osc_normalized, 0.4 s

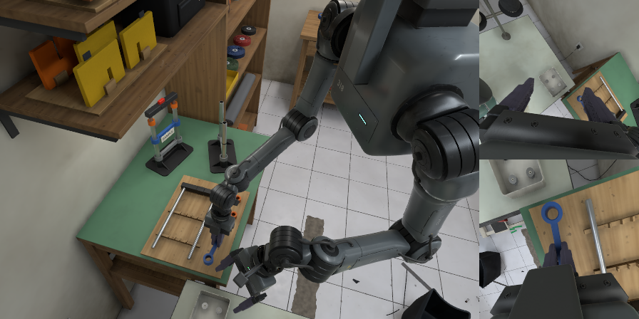R 417 7 65, 12 22 -97, 85 -53 -2, 11. L 410 270 313, 54 1 -84, 31 -93 19, 94. Base. Camera 473 563 1088, -14 -67 -73, -99 15 5

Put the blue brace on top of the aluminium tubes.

[0.138, -0.283, 0.227, -0.033, 0.071, -0.444, 1.00, 0.000, 0.000, 0.000, 0.000, 0.000, 0.000, -1.00, 0.000, 0.000, 0.000]
